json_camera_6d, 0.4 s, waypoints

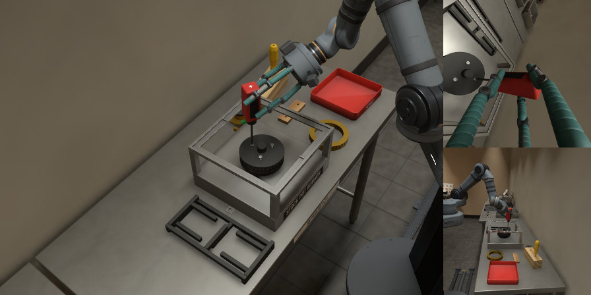R 80 -118 1214, -78 60 17, -26 -7 -96, 60. Base. Camera 1087, -7 -69 -72
{"arm": {"position": [0.080, -0.118, 1.214], "rotation": [0.564, 0.799, -0.209, -0.262, -0.067, -0.963], "gripper": 0.060}, "base": [0.000, 0.000, 0.000]}

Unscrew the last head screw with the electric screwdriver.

{"arm": {"position": [0.082, -0.114, 1.218], "rotation": [0.575, 0.792, -0.207, -0.264, -0.060, -0.963], "gripper": 0.039}, "base": [0.000, 0.000, 0.001]}
